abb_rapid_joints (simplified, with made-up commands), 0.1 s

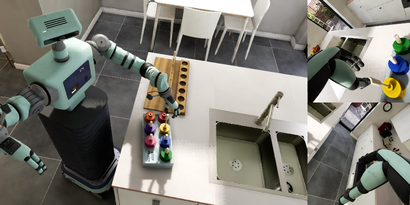R joints -18 106 70 92 148 -127 60, 313 -466 503, 0 0 -100, 100 0 0, 81, tips 13 -10 103, 18 89 104, 3 90 105. L joints 59 28 -26 97 77 -124 83, 551 109 228, 0 0 -100, -99 10 0, 27, tips 13 -19 105, 20 -59 105, 5 -59 105. Torso joints 356. Base. Camera 728 -578 1160, -24 59 -77, 89 46 8
T_ROB_R: MoveAbsJ [-17.7,106.0,70.1,92.5,148.5,-126.8,60.1], v10, fine, tool0;
T_ROB_R: g_MoveTo 80.6;
T_ROB_R: Set_thumb [12.6,-10.3,103.3];
T_ROB_R: Set_index [17.8,89.0,104.3];
T_ROB_R: Set_middle [3.4,89.6,105.3];
T_ROB_L: MoveAbsJ [59.0,27.9,-26.4,97.4,76.5,-124.2,82.6], v10, fine, tool0;
T_ROB_L: g_MoveTo 27.2;
T_ROB_L: Set_thumb [12.7,-19.4,104.5];
T_ROB_L: Set_index [20.1,-59.0,105.1];
T_ROB_L: Set_middle [5.2,-59.4,105.5];
Set_torso [356.0];
Set_base [0.0,0.0,0.0];

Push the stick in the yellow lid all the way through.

T_ROB_R: MoveAbsJ [-17.7,106.0,70.2,92.5,148.5,-126.9,60.2], v10, fine, tool0;
T_ROB_L: MoveAbsJ [58.8,27.5,-26.6,95.9,74.7,-122.1,80.7], v60, fine, tool0;
T_ROB_L: g_MoveTo 27.7;
T_ROB_L: Set_thumb [12.8,-19.3,104.6];
T_ROB_L: Set_index [20.1,-59.3,105.1];
T_ROB_L: Set_middle [5.2,-59.5,105.4];
Set_base [-0.1,0.0,0.0];
